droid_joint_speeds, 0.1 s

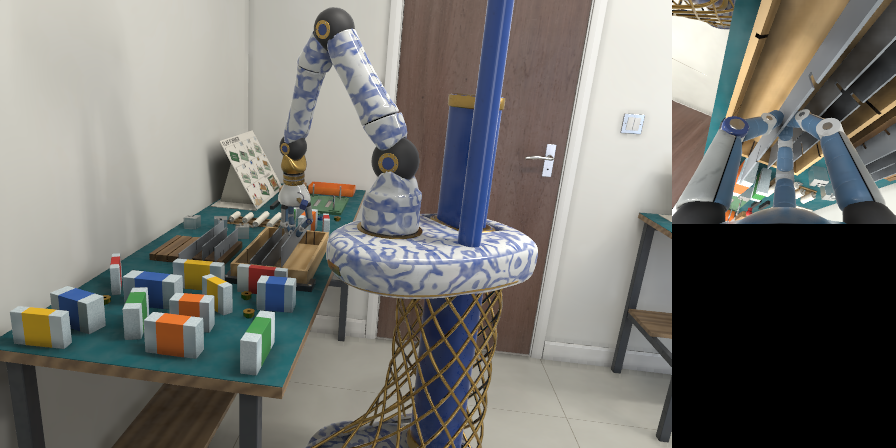R joints 51 26 -13 136 -1 17 -25, 186 -297 895, -8 -7 -99, 81 -58 -2, 0, tips 0 -9 145, 6 4 145, -4 4 146. Torso joints 590. Base. Camera 732 1012 1342, -44 -85 -28, -89 45 5

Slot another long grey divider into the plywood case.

[0.02, 0.06, 0.02, 0.01, 0.01, -0.07, -0.01, 0.86, 0.000, 0.000, 0.000, 0.000, 0.000, 0.000, 0.000, 0.000, 0.000, 0.000, 0.000, 0.000, 0.00]
